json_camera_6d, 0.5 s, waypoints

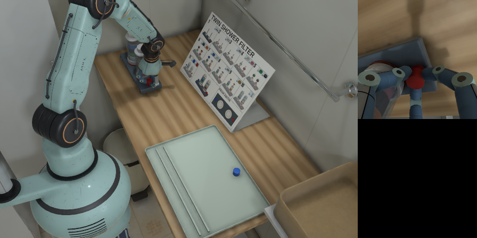R -124 -160 1547, -10 53 84, -43 74 -52, 18, tips 0 -18 145, 13 8 143, -16 6 146. Base. Camera 1950, 1 -66 -75
{"arm": {"position": [-0.124, -0.160, 1.547], "rotation": [0.898, 0.414, -0.150, -0.428, 0.740, -0.519], "gripper": 0.018, "thumb": [0.000, -0.018, 0.145], "index": [0.013, 0.008, 0.143], "middle": [-0.016, 0.006, 0.146]}, "base": [0.000, 0.000, 0.000]}

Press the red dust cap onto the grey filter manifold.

{"arm": {"position": [-0.113, -0.142, 1.533], "rotation": [0.897, 0.415, -0.148, -0.428, 0.740, -0.518], "gripper": 0.003, "thumb": [0.000, 0.006, 0.132], "index": [-0.011, -0.007, 0.127], "middle": [0.014, -0.008, 0.124]}, "base": [0.000, 0.000, 0.000]}
